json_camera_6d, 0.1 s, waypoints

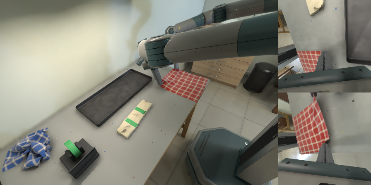R 285 -193 1021, 24 93 26, -40 -15 90, 2. L 139 -64 889, 42 80 44, -68 -5 74, 2. Base. Camera 1378, -5 -74 -67
{"right": {"position": [0.285, -0.193, 1.021], "rotation": [-0.881, 0.326, -0.342, -0.405, -0.145, 0.903], "gripper": 0.002}, "left": {"position": [0.139, -0.064, 0.889], "rotation": [-0.609, 0.601, -0.518, -0.675, -0.050, 0.736], "gripper": 0.002}, "base": [0.000, 0.000, 0.000]}

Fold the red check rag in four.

{"right": {"position": [0.277, -0.198, 1.003], "rotation": [-0.855, 0.305, -0.419, -0.476, -0.143, 0.868], "gripper": 0.000}, "left": {"position": [0.129, -0.071, 0.872], "rotation": [-0.607, 0.604, -0.517, -0.671, -0.040, 0.741], "gripper": 0.000}, "base": [0.000, 0.000, 0.000]}
